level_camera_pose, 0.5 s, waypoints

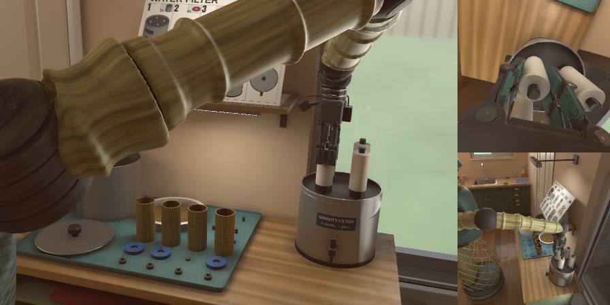R 260 355 1149, -1 100 0, 29 0 96, 41. Base. Camera 631, 1 30 96, 100 -3 0
R565589537499600500529500596041 B500500500

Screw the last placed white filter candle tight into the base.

R565589537500600500592500539038
